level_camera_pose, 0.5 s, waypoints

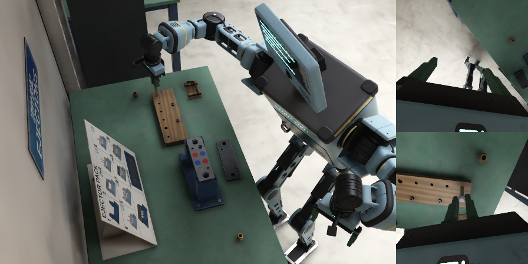R -203 1397 1427, 0 100 1, -56 0 83, 16. L 373 1232 642, 1 100 0, -74 0 67, 110. Base. Camera 1510, -1 77 64, 100 1 0
R449849607500600501444500583016 L593808411501600500426500567110 B500500500

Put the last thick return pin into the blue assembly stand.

R450841605500600500443500583000
